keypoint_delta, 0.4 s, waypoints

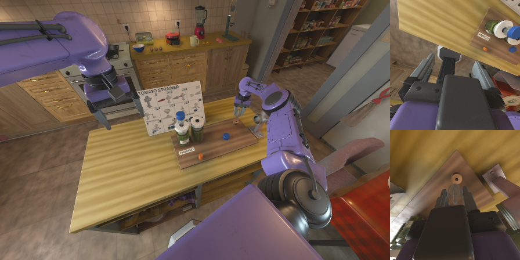R 296 598 667, 0 100 1, 98 0 -20, 37. L -224 291 300, 0 100 0, 84 0 54, 94. Base. Camera 715, 0 76 65, 100 0 0

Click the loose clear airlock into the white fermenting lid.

R397391450536500490463500505 L500499499500501501500501501 B500500500
